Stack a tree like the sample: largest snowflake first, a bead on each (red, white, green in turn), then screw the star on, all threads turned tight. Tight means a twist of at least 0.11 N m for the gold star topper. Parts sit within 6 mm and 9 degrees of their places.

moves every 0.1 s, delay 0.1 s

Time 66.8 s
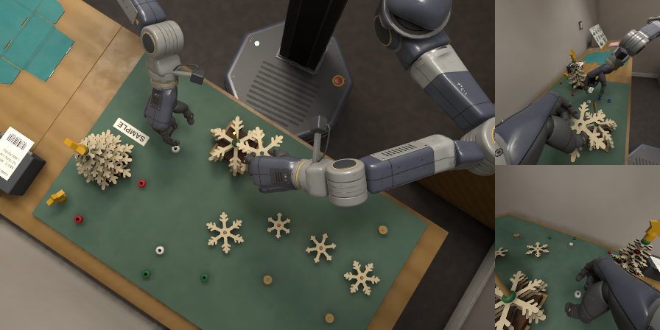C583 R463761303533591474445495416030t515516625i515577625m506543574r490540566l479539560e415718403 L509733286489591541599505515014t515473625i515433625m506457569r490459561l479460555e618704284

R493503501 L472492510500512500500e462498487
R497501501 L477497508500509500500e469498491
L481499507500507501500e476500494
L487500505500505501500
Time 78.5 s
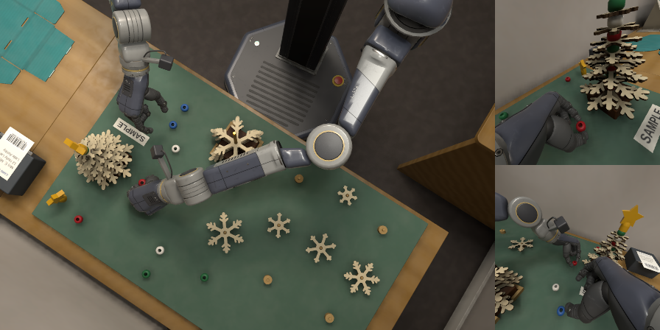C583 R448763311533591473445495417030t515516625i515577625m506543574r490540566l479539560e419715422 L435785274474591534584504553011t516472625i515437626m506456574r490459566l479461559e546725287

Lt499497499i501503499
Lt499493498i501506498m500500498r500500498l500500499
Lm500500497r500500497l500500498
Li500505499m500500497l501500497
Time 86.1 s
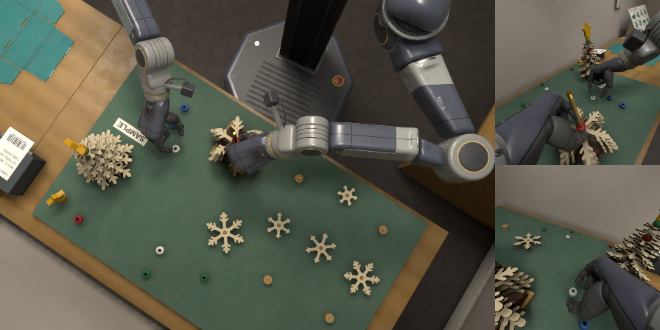C583 R457775300533591473445495417019t515523624i515571625m506543574r490540566l478539559e417728406 L496761296474591534584504554009t516471625i515439626m507456568r490459561l479460555e610717280

Lt500502500i500498500
Lt500503500i500497500
Lt500504500i499496500
R501499500 Lt499506499i499491499m500500502r500500502l500500502
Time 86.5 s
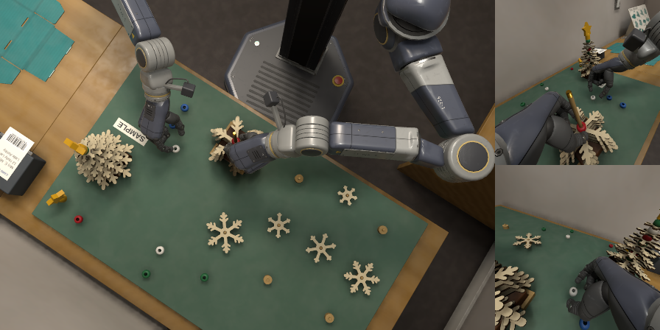C583 R457775300533591473445495417020t515523624i515572626m506543574r490540566l478539559e417729406 L496761296474591534584504554013t516474625i515437626m507456568r490459561l479460555e610717280

Lt499503499l500501504
Lm500500502
Li500499500m500500502r500500502
Lm500500502l500500501
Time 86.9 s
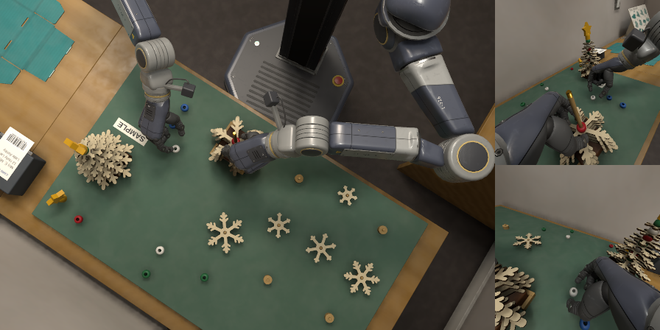C583 R457775300533591473445495417020t515523624i515572626m506543574r490540566l478539559e417729406 L496761296474591534584504554020t515478624i515429625m507456571r490459563l478461558e610717280

L502499501m500500502r499500502l501500501
L502498502m499500502
L502493501r500501501
L502487500m500500502r500501501
L506483494
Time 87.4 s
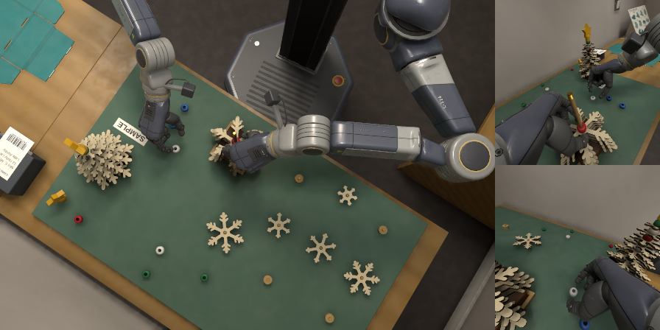C583 R457775300533591473445495417020t515523624i515572626m506543574r490540566l478539559e417729406 L497759297474591534584504554020t515478624i515429625m506456573r490459565l479461559e610716280

L510481485m500500501r500500501
L513483473500498500500e514496506
L513489464500495500500e513497505
Re500500500 L505503460500490501500e504502502
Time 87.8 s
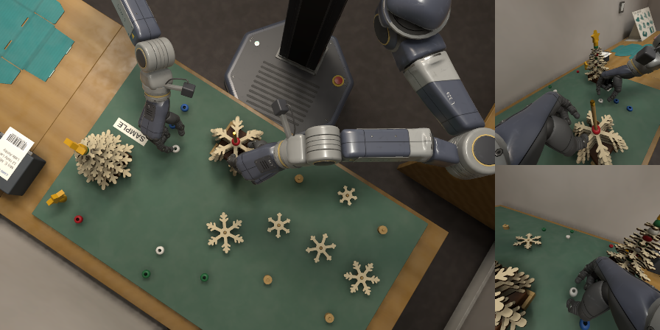C583 R457775300533591473445495417020t515523624i515572626m506543574r490540566l478539559e417728406 L501751287473591533583504556020t515478624i515429625m506456574r490460566l479461559e614714282

L496516458500486500500e493505497
Re500501499 L490523457500484500500e487506494
L488525458499484500500e482507493
L488524460499484500500e482507493
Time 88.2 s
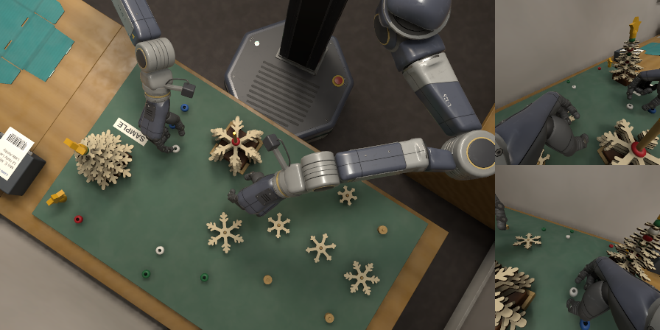C583 R457775300533591473445495417020t515523624i515572626m506543574r490540566l478539559e417729406 L498759268467590527570504572020t515478624i515429625m506456574r490460566l479461559e613715281

L489523463499484500500
L491520468499486500500
L492517473500489500500
L494512479500491501500
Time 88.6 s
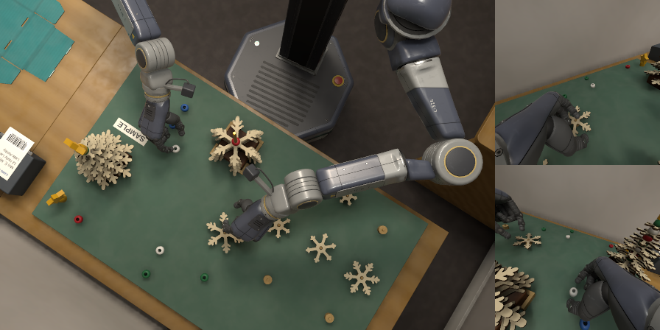C583 R457775300533591473445495417020t515523624i515572626m506543574r490540566l478539559e417728406 L493769252462591519553504585020t515478624i515429625m506456574r490460566l479461559e605719279

L495509484499493501500
L497506489499495500500e491502498
L498504494499497500500e492499498
hold
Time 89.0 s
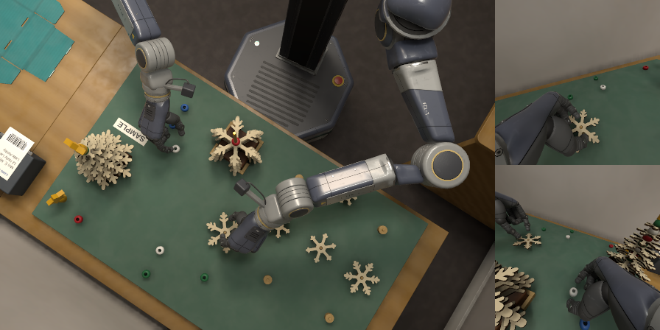C583 R457775300533591473445495417020t515523624i515572626m506543574r490540566l478539559e417728406 L490773245460590515544504589020t515478624i515429625m506456574r490460566l479461559e601722278

L501500500500499500500
hold
hold
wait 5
L499504499
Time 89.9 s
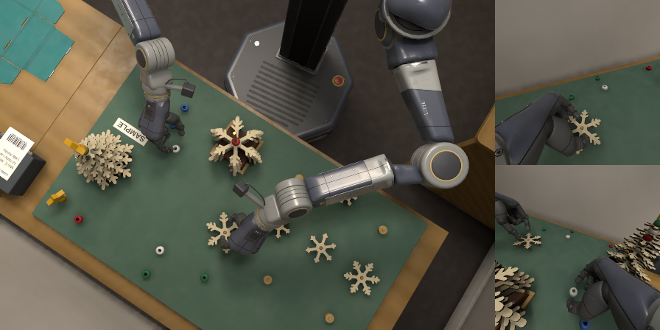C583 R457775300533591473445495417020t515523624i515572626m506543574r490540566l478539559e417728406 L490773245460591515543504590020t515478624i515429625m506456574r490460566l479461559e600722277

L498510498
L497514497
L498516495
L499515497
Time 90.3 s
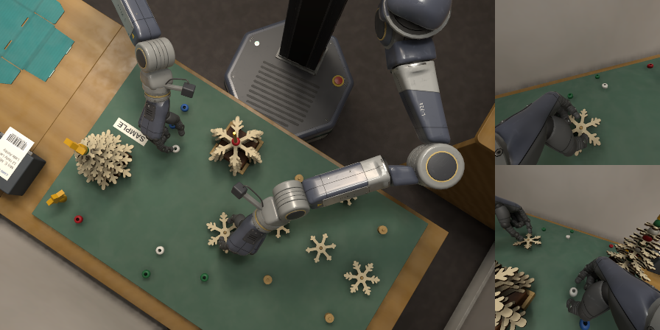C583 R457775300533591473445495417020t515523624i515572626m506543574r490540566l478539559e417728406 L489777244460591515543504590020t515478624i515429625m506456574r490460566l479461559e598724277

L500511499
L500507501
L501504501
hold
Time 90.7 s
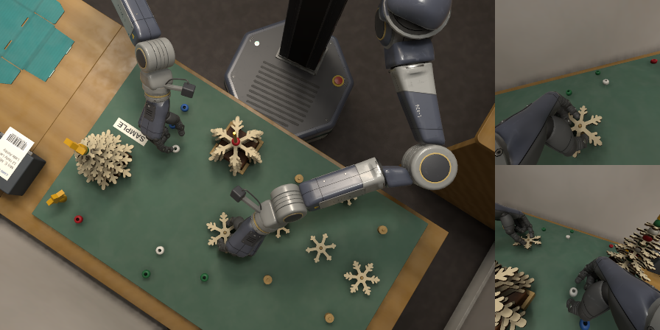C583 R457775300533591473445495417020t515523624i515572626m506543574r490540566l478539559e417728406 L489782243460590515543504590020t515478624i515429625m506456574r490460566l479461559e597728278

L501500500500499500500
hold
hold
Lt500497500i500505500
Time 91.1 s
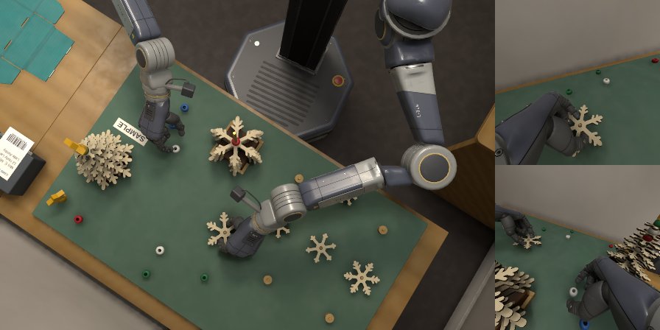C583 R457775300533591473445495417020t515523624i515572626m506543574r490540566l478539559e417728406 L489783242460591515543504590020t515478624i515429625m506456574r490460566l479461559e597728278

Lt500496500
Li500506500
Lt500496500i501506500
Li500501499
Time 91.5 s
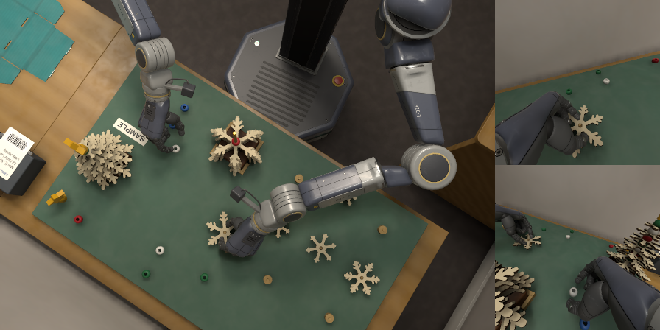C583 R457775300533591473445495417020t515523624i515572626m506543574r490540566l478539559e417728406 L489783243460590515543504590016t515475624i515433626m506456574r490460566l479461559e597728278

Lt500496500i500501499
Lt500497499i500507498m500500499r500500499
Lt500497499i501508499m500500497r500500497l500500498
hold
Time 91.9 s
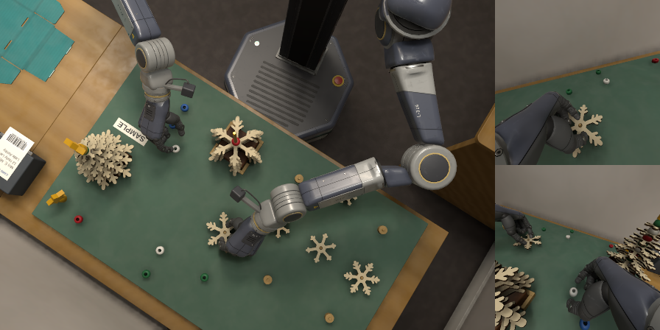C583 R457775300533591473445495417020t515523624i515572626m506543574r490540566l478539559e417728406 L489783243460591515543504590014t515474624i515434625m506456574r490460565l479461559e597728278

Lm500500497r500500497l500500497
L501500502m500500497r500499498
L501501502e498497499
hold
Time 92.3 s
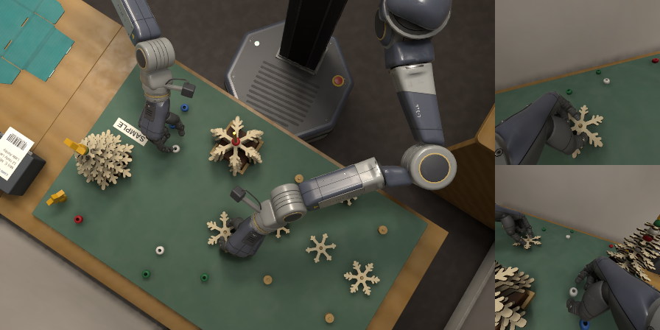C583 R457775300533591473445495417020t515523624i515572626m506543574r490540566l478539559e417728406 L489783243460590515543504590014t515475624i515435626m506456569r490459562l479461556e597728278

L500501501m500500499r500500499l500499499
hold
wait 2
L501496501
L501490502
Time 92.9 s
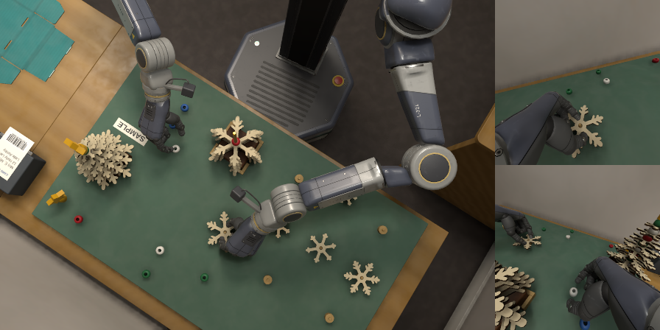C583 R457775300533591473445495417020t515523624i515572626m506543574r490540566l478539559e417728406 L489783242460590515543504590014t515475624i515435626m506456568r490459561l478460555e597727278

L501478504
L502468509500501500500
L504461517500502500500e509478499
L506457525500503500500e511476500
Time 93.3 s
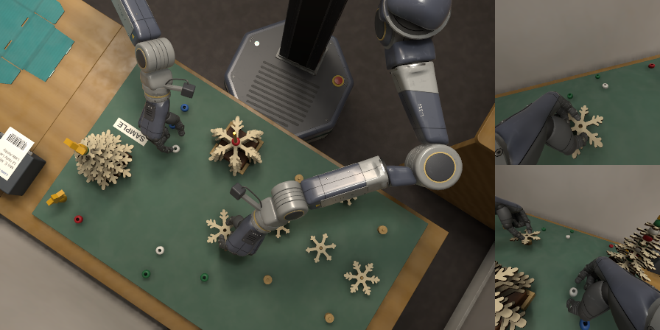C583 R457775300533591473445495417020t515523624i515572626m506543574r490540566l478539559e417728406 L489775244460591515543504590014t515475624i516436626m506456568r490459561l478460555e599724277

L507456529500503500500e511475501
L506455530500503500500e509475502
L506455530500503500500e509475503
L507456530500503500500e509475504
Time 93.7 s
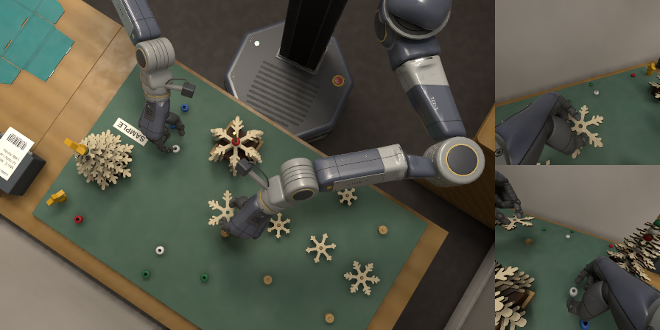C583 R457775300533591473445495417020t515523624i515572626m506543574r490540566l478539559e417729406 L492756256461591516547505588014t515475624i516436626m506456568r490459561l478460555e604712278

L507458532501503500500e507477504
L508461535501503500500e507478505
L508468538500503500500t502496500i500505499e506481505
L508476540500503500500e503494502
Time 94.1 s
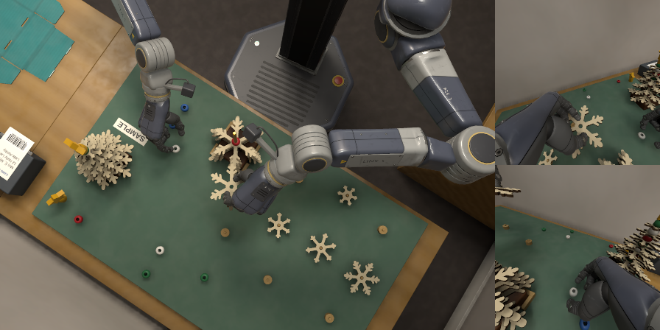C583 R457775300533591473445495417020t515523624i515572626m506543574r490540566l478539559e417728406 L495737270461591518550505586014t515475624i516436626m506456568r490459561l478460555e607701280

L508484537500503500500e501505499
L508492533501503500500t500494499i501506499
L506496527
L505498521500501500500
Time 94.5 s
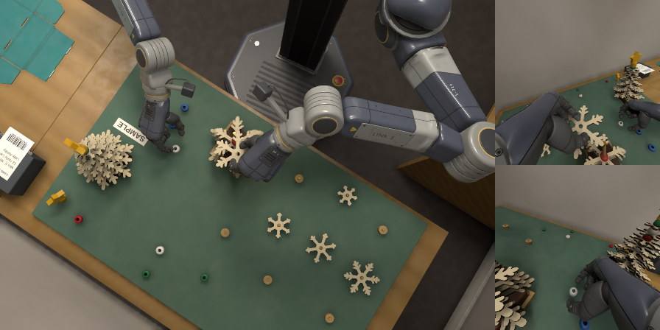C583 R457775300533591473445495417020t515523624i515572626m506543574r490540566l478539559e417728406 L499730286462591519554505584014t516475625i515436626m506456568r490459561l478460555e608700281

L503499515500501500500
L502500509
L502500505
L501500502
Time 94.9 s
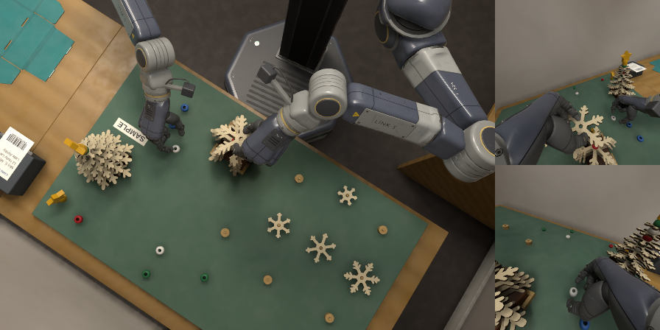C583 R457775300533591473445495417020t515523624i515572626m506543574r490540566l478539559e417728406 L500730293462591520555505584014t516475625i515436626m506456568r490459561l478460555e608699281

hold
hold
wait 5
R499504498 L499500503
R497510496 L497501505
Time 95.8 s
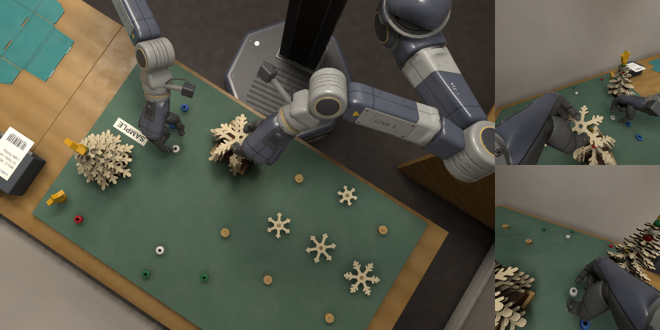C583 R457775300533591473445495417020t515523624i515572626m506543574r490540566l478539559e417728406 L500730293462590520555504584014t516475625i515436626m506456568r490459561l478460555e608699281

R496514494 L495503507
R496516494 L494504507
R498515496e502508496 L495504507
R500512499e502505496 L497504506
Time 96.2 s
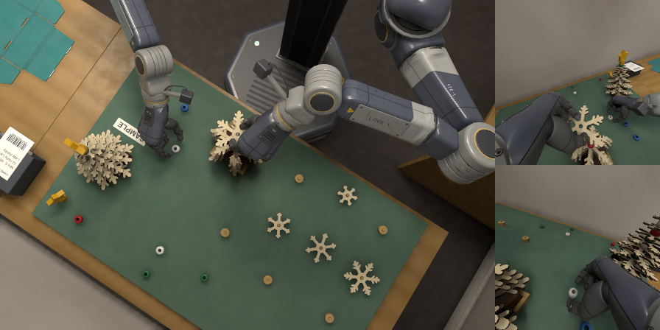C583 R455781298533591474445496416020t515523624i515572626m506543574r490540566l478539559e418732404 L498731295462591520555504583014t516475625i515436626m506456568r490459561l478460555e605699280

R501508501 L499505503
R501504501 L500506501
L500505500e499498501
R501502500 L499503499e500499500
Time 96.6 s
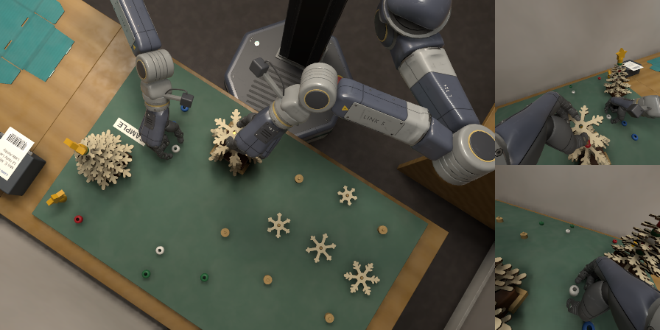C583 R455785297533591473445495417020t515523624i515572626m506543574r490540566l478539559e418734404 L497734297462591520555504584014t516475625i515436626m506456568r490459561l478460555e603699279

L500502499
Rt499500501 L500502500
L501503500
L501503501
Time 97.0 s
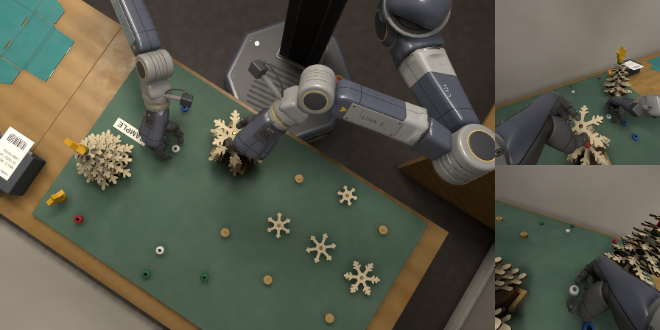C583 R455785297533591474445496416020t516523624i515572626m506543574r490540566l478539559e418734404 L496735296462591520555504584014t516475625i515436626m506456568r490459561l478460555e603699279

hold
Rt499499500
hold
hold
Rt499505500i500494500 L501506500
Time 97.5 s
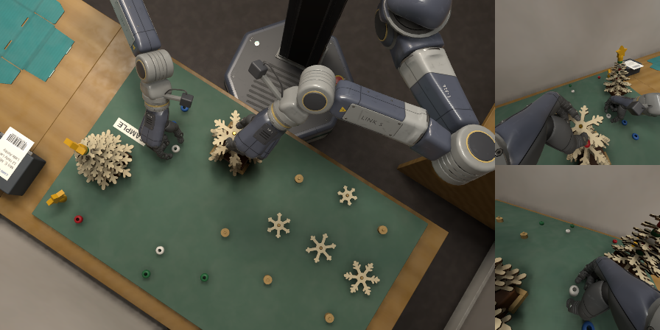C583 R455785297533591474445496416020t515523625i515572626m506543574r490540566l478539559e418734404 L496736296462590520555504584014t516475625i515436626m506456568r490459561l478460555e603700279

R501501501t500505500 L501514500
Rt500505500i500494500 L501523501
Rt499506500i500493500 L501530500e501515498
R500501500t499506500i500494500 L501533501e501516498
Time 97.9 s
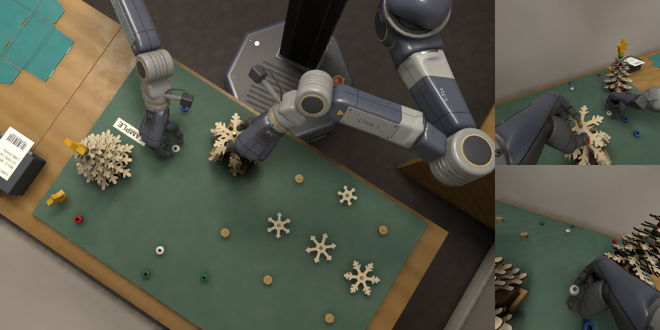C583 R455785297533591474445496416013t516526625i515565626m506543574r490540566l478539559e418734404 L496744296462590520555504583014t516475625i515436626m506456568r490459561l478460555e603703278

Rt499506500i501493500 L501531501e498517499
Rt499507499i501493499 L501525501e500514499
R500501500t499506498i501494498r500500499 L501519500
R500497500m500500497r500500497l501500498 L501513500
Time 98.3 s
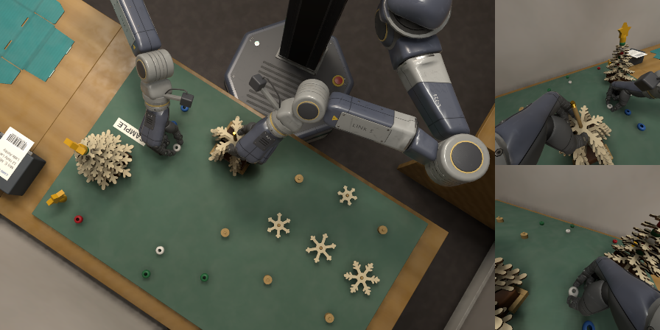C583 R455785297533591474445496416008t516528625i516560626m506543574r490540566l478539559e418734404 L496756296462590520555504583014t516475625i515436626m506456568r490459561l478460555e603710278

R500491500 L501508500t500496499i500504499
R503481501t501506499m500500497r500500497l501500497 L501503501t500499500i500501500
R506472502m500500497r500501498 Lt500501500i500499500
R512464503e495478492 Lt500502500i500498500
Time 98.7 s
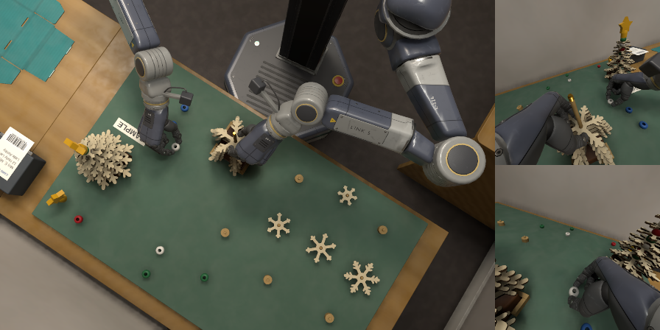C583 R456779297533591473445495417008t515529625i516560626m506544571r490540563l479539557e417732404 L496759296462590520555504584015t515476625i515436626m506456568r490459561l478460555e603713278

R519459504m500500498r500501498l500501499e495475488 L502500502t500503500i500497500
R523457504e496475485 L502499502t500504500i500496500
R525457504e498475481 L502498502t500504500i500493500m500500502r500500502l500500502
R525457504e498474481 L501494502t500499500i500494499r500501503
